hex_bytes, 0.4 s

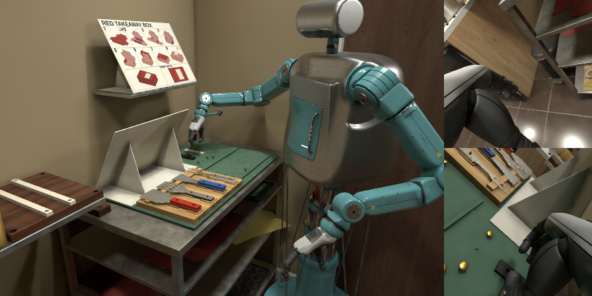R -120 490 1480, 0 100 0, -49 0 -87, 19, tips 17 23 106, 17 70 107, 7 44 74. L 238 628 759, 0 100 0, 96 0 26, 96, tips 15 12 123, 21 -106 124, 4 -106 125. Base. Camera 1432, 0 32 95, 100 0 0

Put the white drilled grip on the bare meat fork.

59A58FA077FE8007E2CCB800800800800800800800800800800800800800800800000800800800800800800800800800800800800
